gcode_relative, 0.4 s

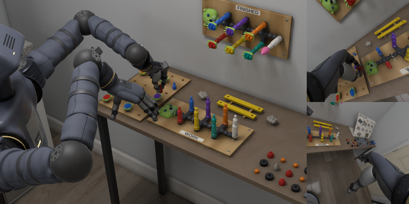R 433 -88 324, 0 0 -100, 100 0 0, 96, tips 15 -12 123, 21 106 124, 4 106 125, -13 107 122, -28 104 102. L 524 309 139, -1 0 -100, -60 -80 0, 3, tips 15 -34 124, 16 -60 125, 7 -45 63, -10 -42 57, -22 -41 51. Base. Camera 485 -1261 1205, 1 81 -58, 100 -5 -7

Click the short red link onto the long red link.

T2 G91 G1 X50.3 Y-54.4 Z-6.3 A0.0 B0.0 C0.0 S0.0
